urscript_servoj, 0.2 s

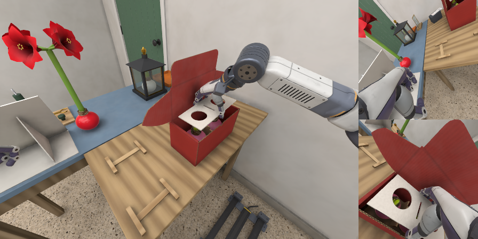R joints 91 48 -72 109 77 -76 19, 556 -147 987, 8 -12 -99, 76 65 -2, 96, tips 15 -6 124, 23 113 121, 4 111 125, -13 113 120, -28 96 107. L joints -15 59 58 127 88 -101 -4, 344 441 959, 1 0 -100, -94 34 -1, 25, tips 16 -19 107, 17 -75 107, 6 -43 74, -10 -40 66, -21 -39 59. Torso joints 575. Base. Head -4 40. Camera 135 -5 1296, 76 -5 -64, -6 -100 0
servoj([1.5931, 0.8320, -1.2628, 1.9058, 1.3465, -1.3274, 0.3257]) # right
rq_move(0) # right
set_thumb([0.015, -0.006, 0.124]) # right
set_index([0.023, 0.113, 0.121]) # right
set_middle([0.004, 0.111, 0.125]) # right
set_ring([-0.013, 0.113, 0.120]) # right
set_little([-0.028, 0.096, 0.107]) # right
servoj([-0.2682, 1.0213, 1.0101, 2.2201, 1.5314, -1.7636, -0.0682]) # left
rq_move(190) # left
set_thumb([0.016, -0.019, 0.107]) # left
set_index([0.017, -0.075, 0.107]) # left
set_middle([0.006, -0.043, 0.074]) # left
set_ring([-0.010, -0.040, 0.066]) # left
set_little([-0.021, -0.039, 0.059]) # left
set_torso([0.575])
set_base([0.000, 0.000, 0.0000])
set_head([-0.0622, 0.6974])

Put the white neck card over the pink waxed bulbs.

servoj([1.5660, 0.8407, -1.3022, 1.8966, 1.3111, -1.2755, 0.3239]) # right
rq_move(22) # right
set_thumb([0.015, -0.002, 0.124]) # right
set_index([0.023, 0.110, 0.123]) # right
set_middle([0.004, 0.110, 0.125]) # right
set_little([-0.027, 0.096, 0.107]) # right
servoj([-0.2686, 1.0201, 1.0112, 2.2204, 1.5311, -1.7643, -0.0692]) # left
set_thumb([0.016, -0.019, 0.106]) # left
set_ring([-0.010, -0.040, 0.065]) # left
set_base([0.000, 0.000, -0.0001])
set_head([-0.0607, 0.6955])
